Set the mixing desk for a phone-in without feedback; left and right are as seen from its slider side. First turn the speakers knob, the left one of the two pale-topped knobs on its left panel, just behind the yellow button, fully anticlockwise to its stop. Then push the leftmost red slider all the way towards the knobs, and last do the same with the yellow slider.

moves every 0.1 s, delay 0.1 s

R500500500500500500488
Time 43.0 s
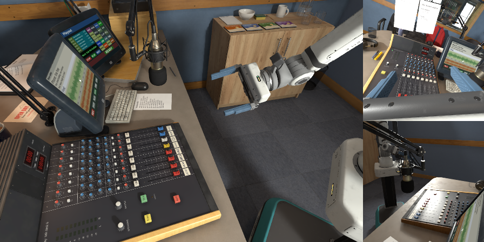C544 R528587372405525483473457586110e633499354

R498502498500498499500
R495505495500495497476
R488511490500491494500
R481518484500485491480
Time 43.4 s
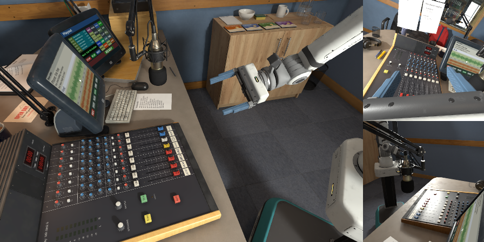C544 R525590370407529476465458584086e630500355

R474526477501480488500
R467533471503477485484
R463537466504477483500
R461539464505479482484
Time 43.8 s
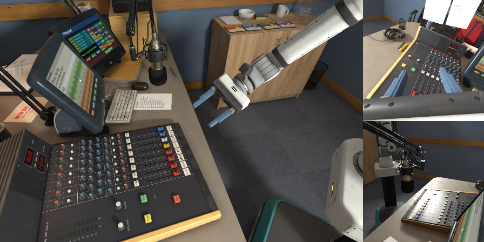C544 R514601360424545454437465569061e619506359

R461540464506483483500
R461540464506487485485
R461540464506490486500
R461539463506492487490
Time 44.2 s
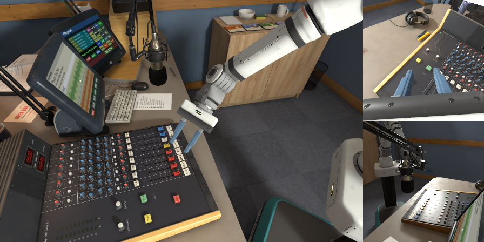C544 R495620343453567443414480547037e592522357

R461539463508494488500
R461539464510495490500
R462538465513496493500
R463537467516495495500
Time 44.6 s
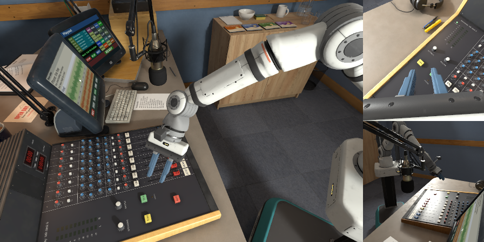C544 R478637327469582451408487537030e575541348

R465534468520495498500
R467532470523495501500
R470528472524495503500
R474524476522495504500
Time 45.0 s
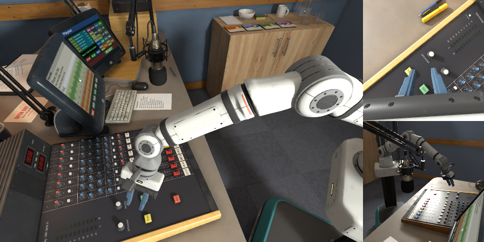C544 R464651314472593477405478524030e565560333

R480518482517496505500
R487511489512498505500
R494505494506499503500
hold
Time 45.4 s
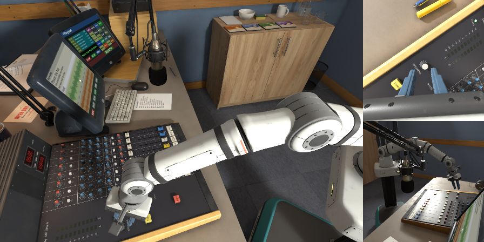C544 R457657308468594493406469515030e563569325

R500501500
hold
hold
R499502501
R496507501
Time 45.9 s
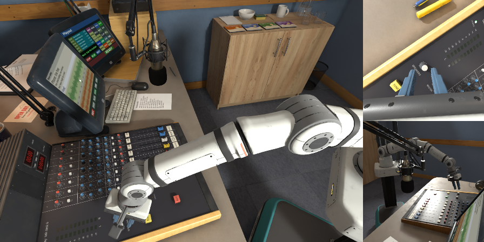C544 R457657308467594493406469515030e563570325

R494514501
R494518500
R495516499
R496512499501500500482
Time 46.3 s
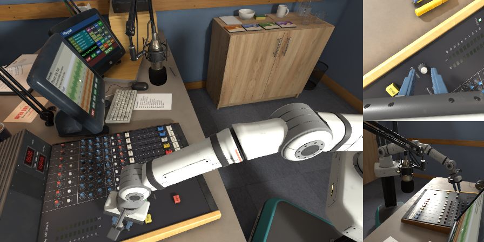C544 R455663309468594493406469515030e561578325

R497508499
R498505500
R499502500
hold
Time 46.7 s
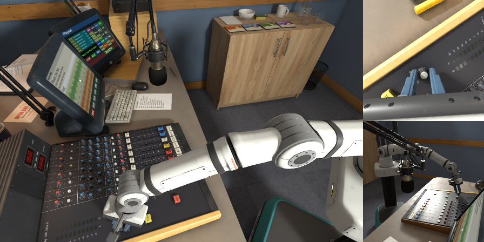C544 R454667308468595494406469515019e560583325

hold
hold
R500500500500500501492
hold
hold
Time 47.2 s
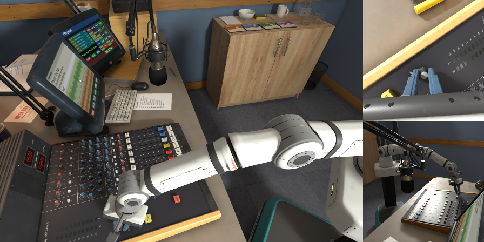C544 R454667308468595494406469515019e560582325

R499500500502495501506
R499500500504488501500
R499500500508478502500
R499500500511468503500
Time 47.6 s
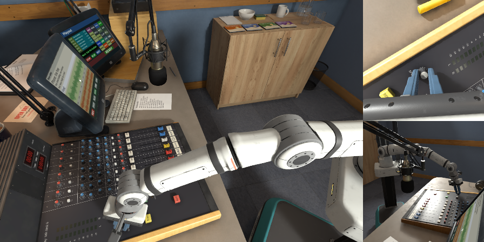C544 R454667308468595494405469506019e560583325

R499500500513460504500
R499500500515455504500
R499500500516453504500
R499500500517452504500
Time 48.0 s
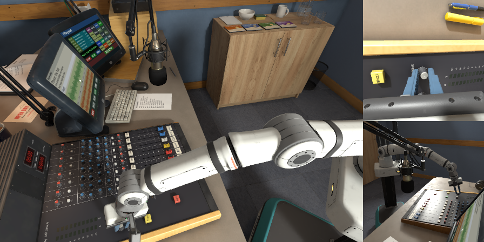C544 R454667308468594494424470442019e560582325

R499500499516452504500
R498500499516452503500
R498500499516452503506
R499499499516452504506
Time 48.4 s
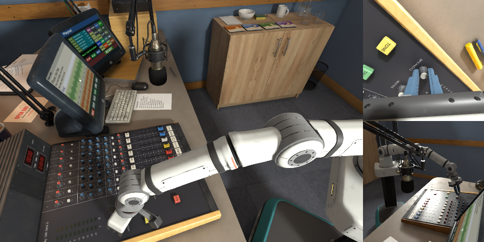C544 R454667309468595494474485404017e560582325

R499499499516452504506
R499499499516452504500
R499499499517452504500
R499499499517452503500
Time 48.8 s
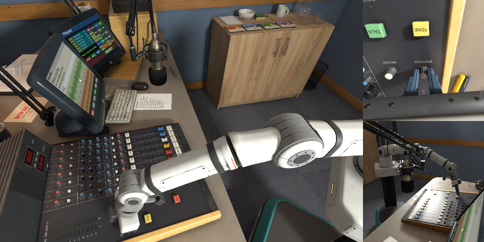C544 R454667309468594493551512415017e560582325

R499500499517452503500
R499500499516452504500
R499500499516452505500
R499500499516453504506
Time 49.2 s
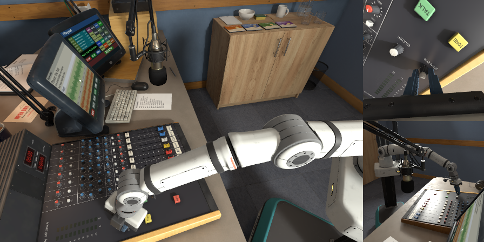C544 R454666309468595493592529474019e560583325

R499500499515458504500
R499500499513463504500
R499500499511468503500
R499500499509473502500
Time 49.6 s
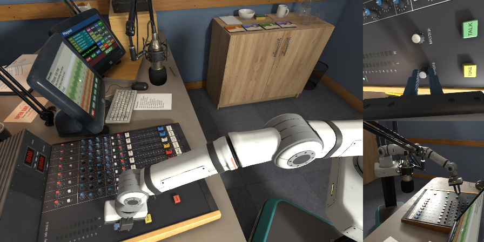C544 R454666309468594494588532536019e560582325

R499501499507477502500
R499501499507480502500
R499501499506482502500
R499500499505484502500
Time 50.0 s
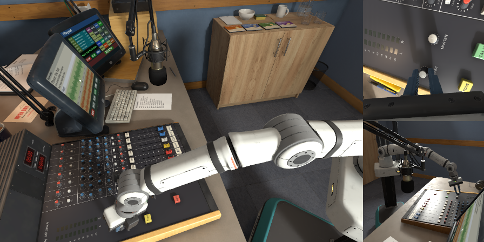C544 R454666308468595494572528563018e560583325

R498500499503491501506
R498500499501497501506
hold
hold
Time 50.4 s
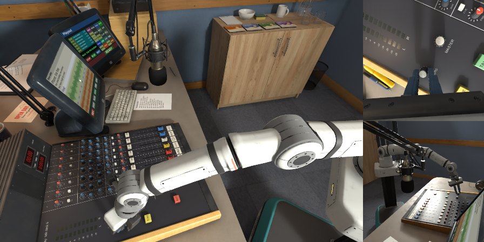C544 R454666308469595494562525575017e560583325

hold
hold
R500500500500500500500
hold
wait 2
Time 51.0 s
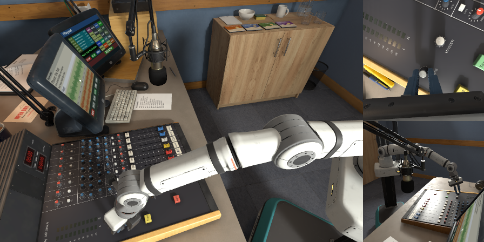C544 R454666308469595495561525575017e560583325

R499500500501497501513
R499500499502493502500
R499499499502492502500
R499498499501493501500
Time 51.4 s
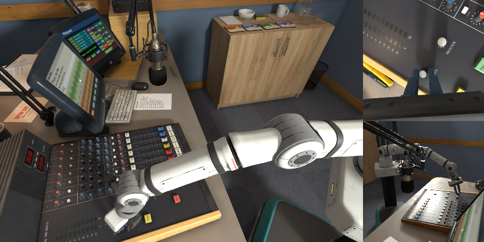C544 R454666308467594494555524580027e560582325

R502493501501496500500
R505487502502497501496
R509481504506495503500
R513478507509492505496
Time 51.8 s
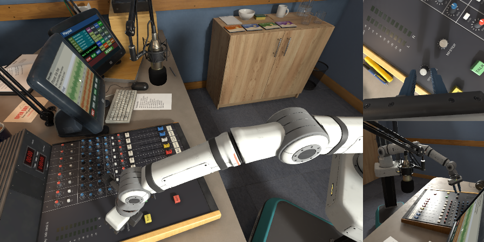C544 R455663309467594495550522584026e561578325

R521482518512488506496
R529489530515484507496
R535496539514483507496
R539501544513483506496
